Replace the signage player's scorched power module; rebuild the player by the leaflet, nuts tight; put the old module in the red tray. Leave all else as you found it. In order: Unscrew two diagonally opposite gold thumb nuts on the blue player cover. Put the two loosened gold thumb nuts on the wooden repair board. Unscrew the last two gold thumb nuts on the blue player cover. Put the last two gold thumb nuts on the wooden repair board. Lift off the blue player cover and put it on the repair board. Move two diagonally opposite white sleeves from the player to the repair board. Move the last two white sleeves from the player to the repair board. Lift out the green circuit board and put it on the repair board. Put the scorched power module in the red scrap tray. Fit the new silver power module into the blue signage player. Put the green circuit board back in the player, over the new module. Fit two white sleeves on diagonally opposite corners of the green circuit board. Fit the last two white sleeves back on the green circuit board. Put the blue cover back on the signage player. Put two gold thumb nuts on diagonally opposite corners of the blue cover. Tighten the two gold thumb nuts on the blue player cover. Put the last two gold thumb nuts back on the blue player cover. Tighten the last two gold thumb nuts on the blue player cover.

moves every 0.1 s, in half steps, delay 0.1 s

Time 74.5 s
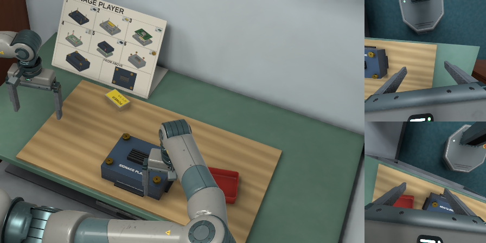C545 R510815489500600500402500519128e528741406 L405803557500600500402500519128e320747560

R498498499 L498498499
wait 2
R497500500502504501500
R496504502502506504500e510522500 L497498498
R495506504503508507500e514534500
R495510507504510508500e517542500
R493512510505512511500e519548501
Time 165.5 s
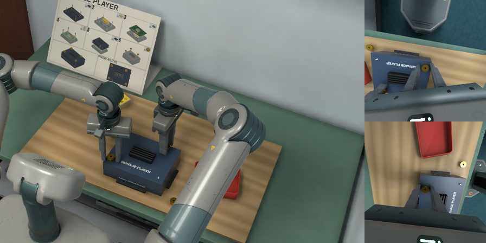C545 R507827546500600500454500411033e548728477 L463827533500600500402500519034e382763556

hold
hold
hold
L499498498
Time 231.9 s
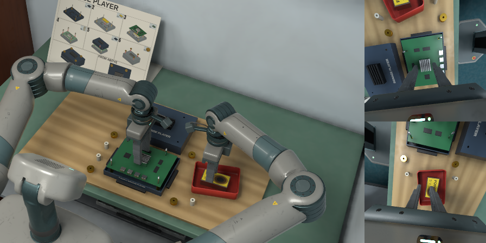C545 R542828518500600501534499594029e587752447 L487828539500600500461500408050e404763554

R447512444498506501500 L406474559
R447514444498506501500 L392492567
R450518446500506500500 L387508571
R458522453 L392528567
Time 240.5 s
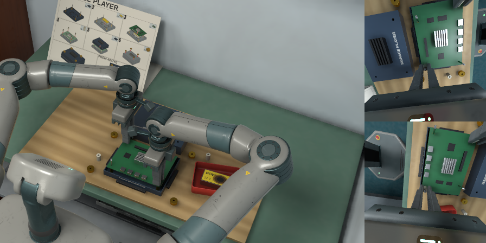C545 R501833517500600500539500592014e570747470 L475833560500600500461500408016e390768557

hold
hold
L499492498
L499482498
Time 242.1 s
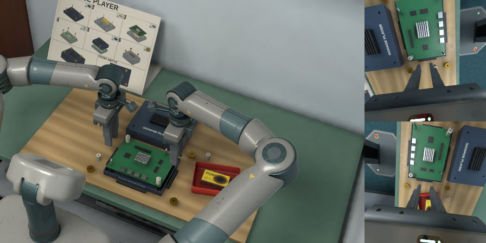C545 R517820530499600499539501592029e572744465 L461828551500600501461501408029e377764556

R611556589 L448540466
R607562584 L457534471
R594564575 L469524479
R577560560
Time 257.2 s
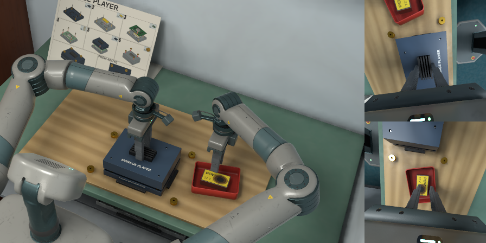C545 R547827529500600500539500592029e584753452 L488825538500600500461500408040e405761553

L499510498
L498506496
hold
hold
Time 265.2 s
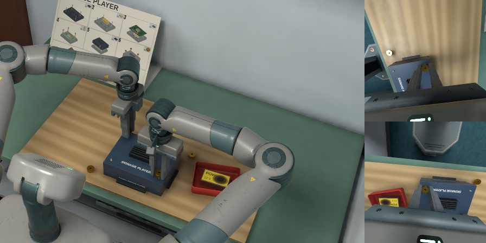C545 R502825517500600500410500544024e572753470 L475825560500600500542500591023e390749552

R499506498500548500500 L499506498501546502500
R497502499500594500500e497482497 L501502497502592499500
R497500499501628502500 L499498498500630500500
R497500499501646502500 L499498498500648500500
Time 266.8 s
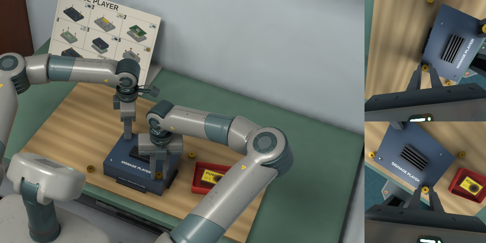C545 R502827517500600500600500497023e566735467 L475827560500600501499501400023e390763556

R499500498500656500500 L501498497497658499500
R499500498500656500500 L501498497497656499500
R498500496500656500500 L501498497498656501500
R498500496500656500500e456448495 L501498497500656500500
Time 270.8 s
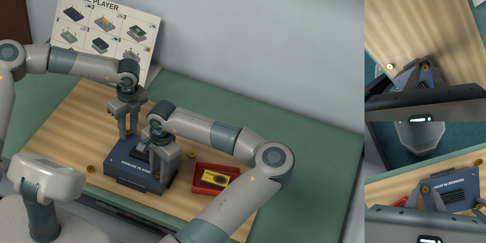C545 R502827517500600500426500567034e572753470 L475827559500600500566500575034e391746551

hold
R497498499499490498500
hold
hold
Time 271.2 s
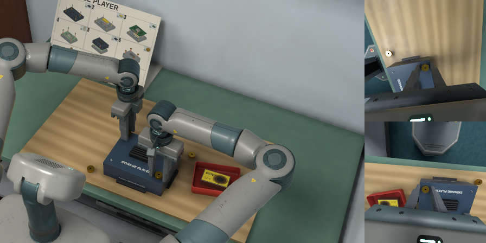C545 R502827517500600500410500545034e573755470 L475827559500600500543500590034e392744550

R499498498500502500479 L499498498500500500479
R501498497500510500500 L499498498500510500500
R499498498500552500500e498486496 L499498498500550500500
R499498498500596500500 L501498497500596500500
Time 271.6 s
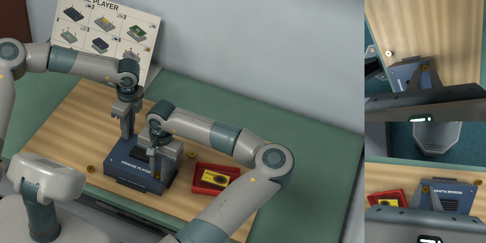C545 R502827517500600500411500545022e572755470 L475827559500600500543500590024e391744550

R499498498502632499500 L499498498500632500500e498528510
R499498498502648499500 L499498498500648500500
R499498498502654499500e493468494 L499498498500654500500
R499498498502656499500 L499498498500656500500
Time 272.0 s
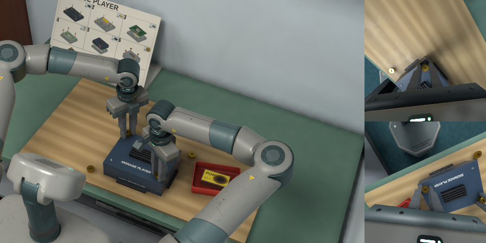C545 R502827517500600500452500588022e571751470 L475827559500600500587500550024e391748552

R499498498502656499500e489464494 L499498498500656500500
R498498496502656499500 L499498498500656500500
R498498496502656499500e486462493 L499498498500656500500
R498498496502656499500 L499498498500656500500
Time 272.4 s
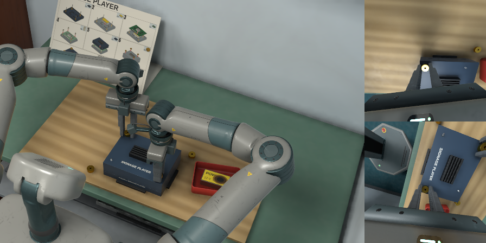C545 R502827517500600500534500594022e570745468 L475827559500600500595500468024e390753553

R498498496502656499500e482458495 L499498498500658500500e504526505
R498498496500656500500 L499498498500658500500
R498498496500656500500e478456494 L500498500500656500500
R497498497500658500500 L500498500500656500500
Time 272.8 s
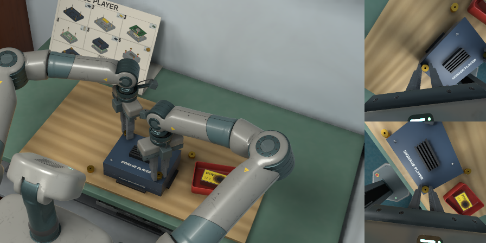C545 R502827517500600500593500536022e568739467 L475827559500600500538500407024e390757554

R497498497500658500500 L500498500500656500500
R497498497500656500500e470454496 L500498500500656500500
R497500497500656500500 L502498499500656500500
R497498497500656500500 L502498499500656500500e508518503
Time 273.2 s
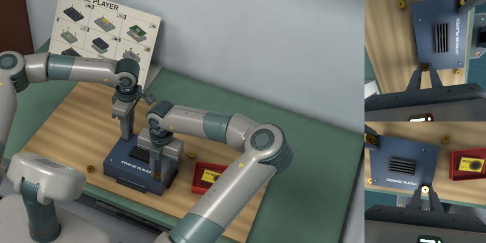C545 R502827517500600500588500453022e564731466 L475827560500600500455500411024e390761555

R497498497500656500500 L502498499500656500500
R497500497500656500500 L502498499500658500500
R497500497500646500500e455450496 L502498499500646500500
R497498497500604500500 L502498499500606500500
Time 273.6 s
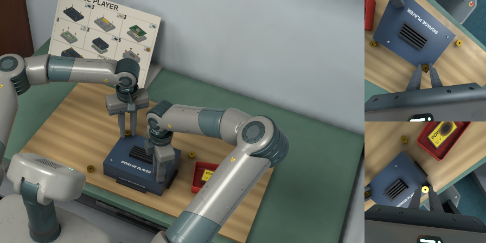C545 R502827517500600500523500403022e559723464 L475827560500600500403500475024e390764556

R497498497500560500500
hold
hold
hold
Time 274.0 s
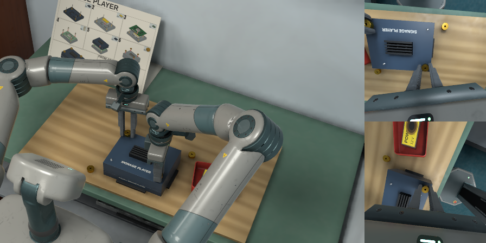C545 R502827517500600500478500403022e554718463 L475827560500600500402500520024e390766556

hold
L499498498
hold
hold
hold
L499498498500500500500
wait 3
R497498497500450500512 L499498498500452500510e501486497
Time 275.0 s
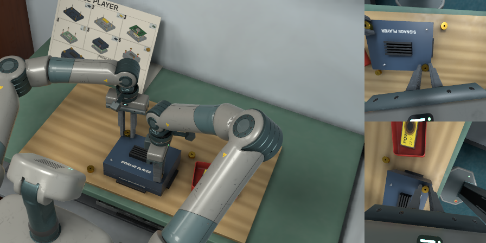C545 R502827517500600500476500403022e554718463 L475827560500600500402500521024e390766556

R497498497500402500500 L499498498500404500500
R497498497500364500500 L501498497500366500500
R500500500500350500500 L501498497500352500500e505478496
R502500499500346500500 L499500498500346500500
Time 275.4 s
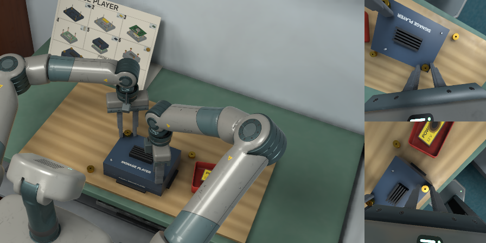C545 R501827516500600500525500403034e558722464 L475827560500600500404500473034e390763556

R500500500500346500500e533554512 L499498498500344500500
R499498498500344500500 L499498498500344500500
R499498498500344500500 L499498498500344500500
R499498498500344500500e526550510 L499498498500344500500e504476494
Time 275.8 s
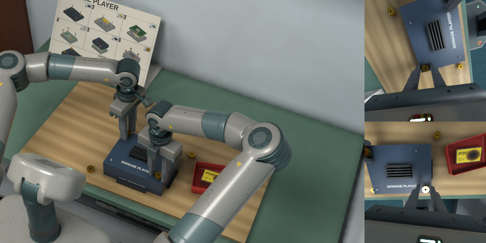C545 R501827517500600500589500455034e563731466 L475827560500600500457500410034e390760555

R501498497500344500500 L499498498502344499500
R499498498500344500500 L499498498502344499500
R499498498500344500500e519546509 L499496498502344499500
R499500498500344500500 L499498498500344500500
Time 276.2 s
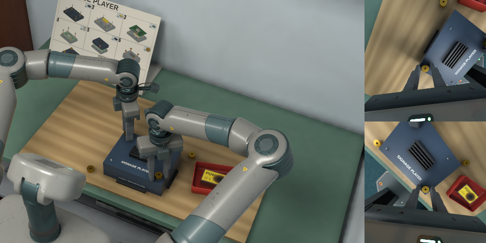C545 R501827517500600500593500538034e567738467 L475827560500600500539500408034e390755554

R499500498500344500500e515540509 L499498498500344500500e508472492
R499500498500344500500 L499498498500344500500
R499498498500344500500 L499498498500344500500
R499498498500344500500e512540508 L499498498500344500500
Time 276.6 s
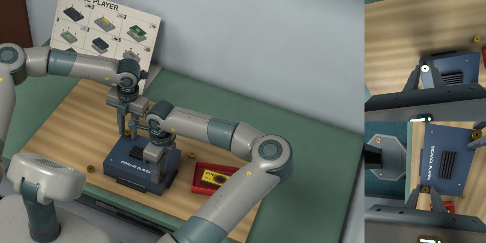C545 R501827517500600500533500595034e570745469 L475827560500600500595500469034e391751553

R500498500500344500500 L499498498500344500500
R499500498500344500500e508536508 L499498498500344500500e509464485
R499498498500344500500 L499496498502342499500e514452481
R499498498500352500500 L498496496500350500500
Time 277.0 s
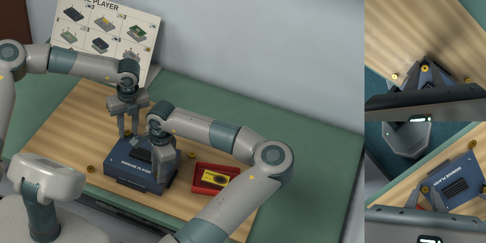C545 R501827517500600500450500587034e572751470 L475827560500600500586500551034e391746551

R499498498500390500500 L499496498500390500500
hold
L497500499500474500500
hold
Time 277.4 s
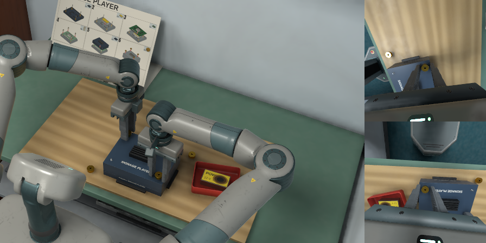C545 R501827517500600500411500546034e573755470 L475827560500600500544500590034e393740549

R499498498
hold
R499498498500500500479 L499498498500500500479
hold
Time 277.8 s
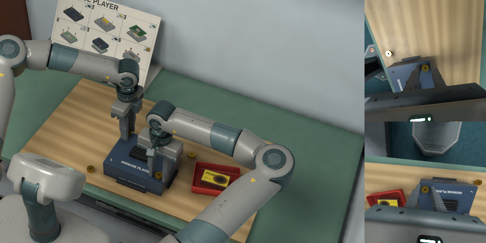C545 R501827517500600500410500544032e573755470 L475827560500600500543500591029e392740548

R499498498500510500500 L499498498500510500500
R499498498500550500500 L499498498500550500500
R499498498500596500500e495480498 L501498497500598500500e500524509
R499498498500632500500 L499498498500632500500
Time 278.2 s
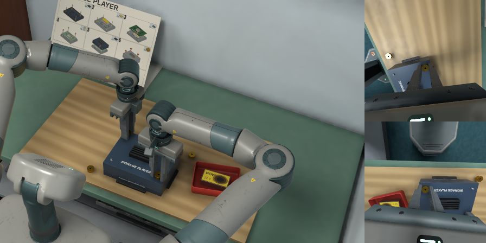C545 R502827517500600500417500556023e573755470 L475827559500600500554500584023e392740549

R499498498500648500500 L499498498500648500500
R499498498500654500500e489466496 L499498498500654500500
R499498498500656500500 L499498498500656500500
R499498498500656500500 L499498498500656500500
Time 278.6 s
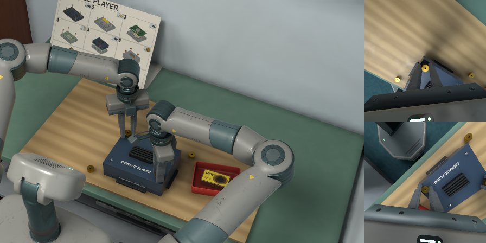C545 R502827517500600500481500598023e572750469 L475827559500600500598500520023e391745551

R499498498500656500500e487464495 L501498497500656500500
R498498496500656500500 L501498497500656500500
R498498496500656500500 L501498497500656500500e501530508
R498498496500656500500e482462495 L501498497500656500500
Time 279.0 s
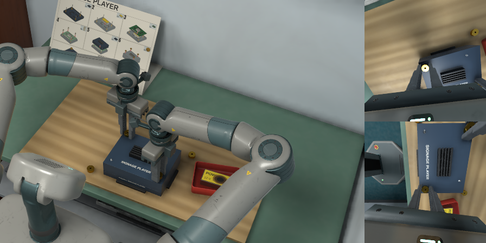C545 R502827517500600500562500579023e570744468 L475827560500600500580500440023e390751553

R498498496500656500500 L501498497500656500500
R498498496500656500500 L499498498500656500500
R498498496500658500500e476456495 L501498497500656500500
R498498496500658500500 L501498497498656501500
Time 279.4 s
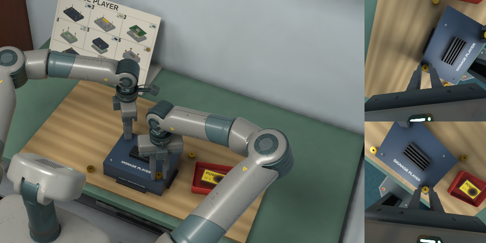C545 R502827517500600500600500505023e567738467 L475827560500600500507500400023e390755554

R498498496500656500500 L501498497498658501500
R497498497500656500500e470454496 L499498498500658500500e504524505
R497498497500656500500 L499498498500656500500
R497498497500656500500 L500498500500656500500
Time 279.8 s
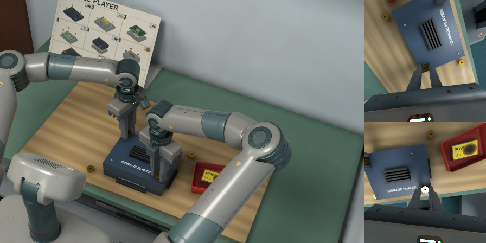C545 R502827517500600500569500428023e563730466 L475827559500600500429500429022e390759555

R497498497500656500500e458448494 L500498500500656500500
R497498497500646500500 L500498500500646500500
R497498497500606500500 L500498500500604500500
L500498500500560500500
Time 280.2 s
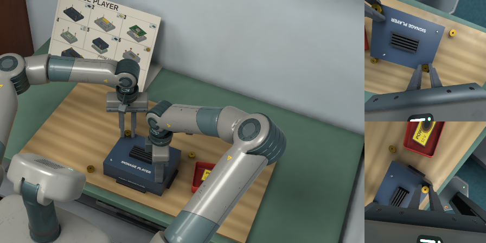C545 R502827517500600500494500400023e557722464 L475827559500600500400500504022e390763556

hold
hold
hold
hold
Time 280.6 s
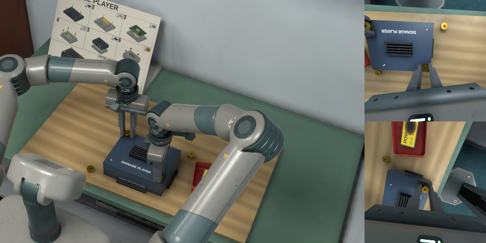C545 R502827517500600500477500403023e555719464 L475827559500600500402500521022e390764556

R499498498500500500500 L499498498
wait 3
R497498499500452500510 L499498498500452500512e503482497
R497498497500404500500 L500498500500404500500
R497498497500366500500 L500498500500366500500
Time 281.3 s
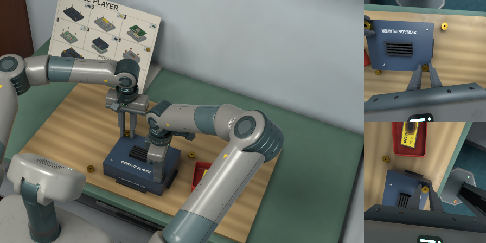C545 R502827517500600500481500402028e555720464 L475827559500600500401500517024e390763556

R499500498500350500500 L502498499500350500500
R500500500500346500500e537556510 L501498497500346500500e503478497
R500498500500344500500 L499498498500344500500
R499498498500344500500 L499498498500344500500
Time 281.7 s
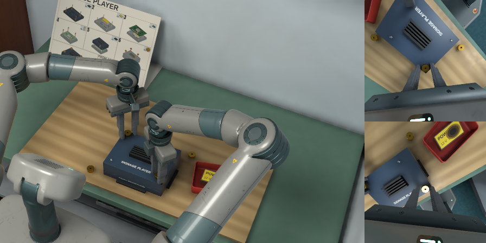C545 R501827517500600500554500416033e561728465 L475827560500600500417500444034e390759555

R499498498500344500500 L498498496500344500500e504476494
R501500497500344500500 L499498498500344500500
R501500497500344500500e523546507 L499496498502344499500
R499500498500344500500 L499498498502344499500
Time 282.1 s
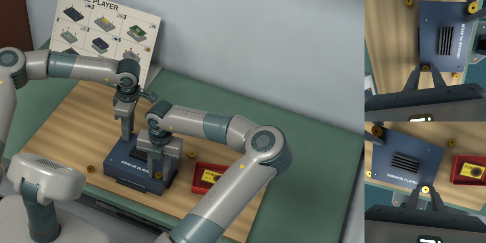C545 R501827517500600500599500485033e566736467 L475827560500600500487500401034e390755554

R499498498500344500500 L499498498502344499500e505472491
R499498498500344500500 L499498498500344500500
R499498498500344500500e515542509 L499498498500344500500
R499498498500344500500 L499498498500344500500
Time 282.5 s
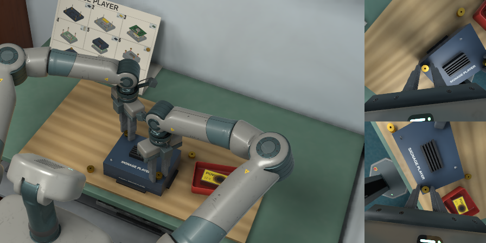C545 R501827517500600500576500565033e569742468 L475827559500600500566500425034e391751552

R499498498500344500500 L499498498500344500500
R499498498500344500500e510538509 L497496499502344499500e510466487
R499498498500344500500 L499498498502342499500
R499500498500344500500 L499496498500342500500
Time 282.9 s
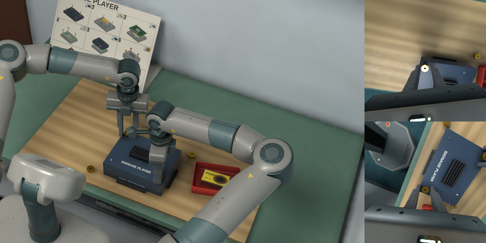C545 R501827517500600500501500600033e571749469 L475827560500600500600500501034e391746551

R499498498499344498500e508532508 L499498498500344500500
R499500498499352498500 L499498498500352500500
R499498498499390498500 L499498498500392500500
L499498498500436500500
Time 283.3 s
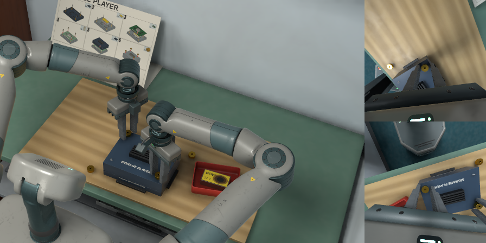C545 R502827517500600500426500567033e572754470 L475827560500600500566500575034e393740548

L497498499
hold
hold
hold
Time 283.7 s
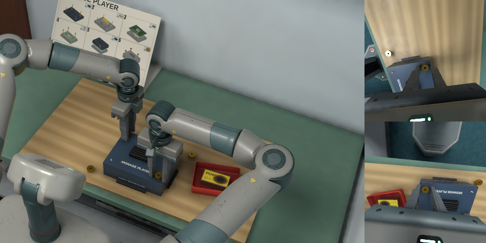C545 R501827517500600500410500545033e572755471 L475827560500600500542500591034e393738547

R499498498500500500479 L499498498500502500479
R499498498500510500500 L499498498502510499500
R499498498500550500500 L499498498502552499500e500512504
R499500498500598500500 L501498497500598500500
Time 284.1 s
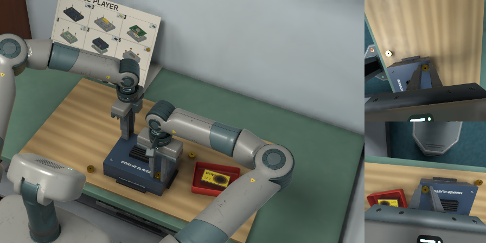C545 R501827517500600500411500545023e572755471 L475827559500600500543500590024e393738547

R497500499501632502500e495474493 L501498497500632500500
R499500498501648502500 L499498498500648500500
R499500498500654500500 L499498498500654500500
R499500498500656500500e491468495 L499498498500656500500e494538516
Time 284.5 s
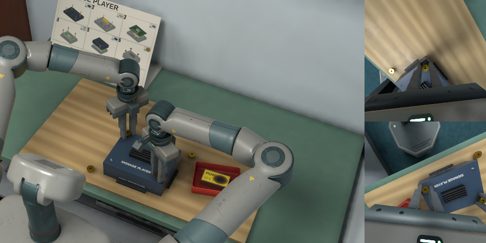C545 R501827517500600500452500588023e572752470 L475827559500600500587500550024e392742549

R499500498502656499500 L499498498500656500500
R499500498502656499500 L499498498500656500500
R499500498502656499500e487464495 L499498498500656500500
R499500498500656500500 L499498498500656500500
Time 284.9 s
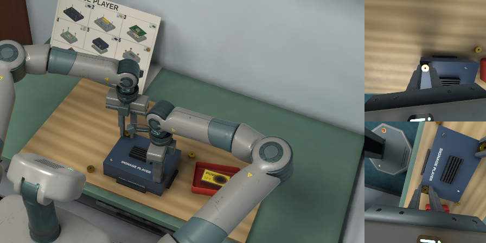C545 R501827517500600500534500594023e570746469 L475827559500600500595500468024e391748551

R499500498500656500500 L499498498500656500500e502532510
R499500498500656500500 L499498498500656500500
R499500498500656500500e480458494 L499498498500656500500
R498500496500658500500 L500498500500656500500
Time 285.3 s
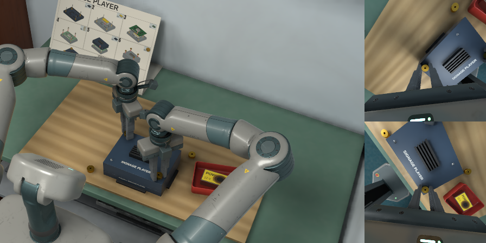C545 R502827517500600500593500536023e568740468 L475827560500600500538500408024e390753553

R498500496500658500500 L500498500500658500500
R498500496500656500500 L502498499500658500500e505526507
R498500496500656500500 L502498499500656500500
R498500496500656500500e465450496 L502498499500656500500
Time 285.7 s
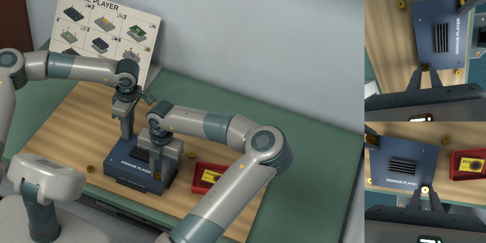C545 R502827517500600500588500453023e565733466 L475827560500600500455500411024e390757554

R497500497500656500500 L502498499501656502500
R497500497500656500500 L502498499501656502500
R497500497500646500500 L501498497500646500500
R497500497500604500500 L501498497500604500500
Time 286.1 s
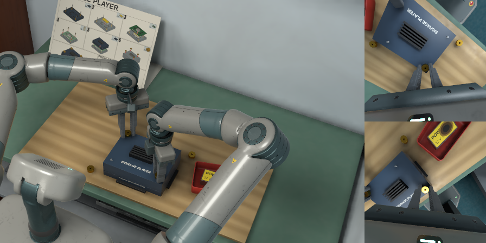C545 R502827517500600500523500403023e559725464 L475827560500600500403500475024e390761555

R497500497500560500500 L501498497500560500500
hold
hold
hold
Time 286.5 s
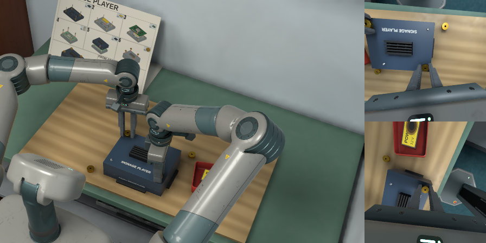C545 R502827517500600500478500403023e556720464 L475827560500600500402500520024e390763556

hold
R499498498500500500500
hold
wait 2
R497498499500450500511e533548512 L499498498500452500511
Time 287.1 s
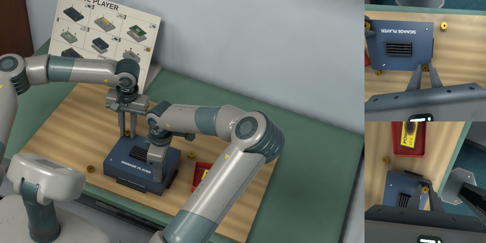C545 R502827517500600500476500403023e556720464 L475827560500600500402500521024e390763556

R497498499500402500500 L501498497500404500500
R497500499500366500500 L499498498500366500500
R499500498500352500500 L501498497500352500500
R499500498500346500500 L499498498500346500500e505480496
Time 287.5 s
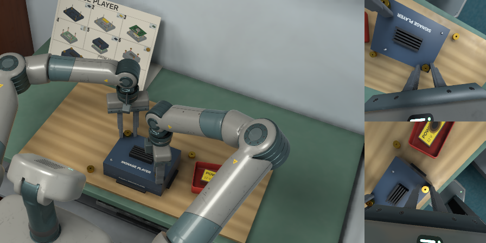C545 R502827517500600500525500403034e561727465 L475827560500600500404500473035e390762555

R499498498500344500500 L499498498500344500500
R499498498500344500500e525550511 L499498498500344500500
R499498498500344500500 L499498498500344500500
R499498498500344500500 L499498498500344500500
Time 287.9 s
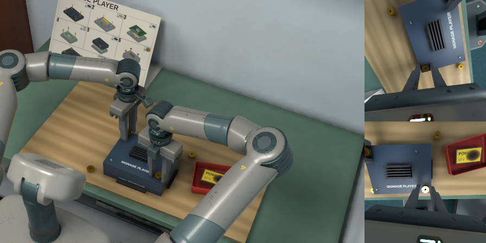C545 R501827517500600500589500455034e566736467 L475827560500600500456500410035e390759555

R499498498500344500500e517544510 L497498499500344500500e502476495
R499498498500344500500 L499498498502344499500
R499500498500344500500 L499498498502342499500
R499500498500344500500e513544510 L498498496502342499500
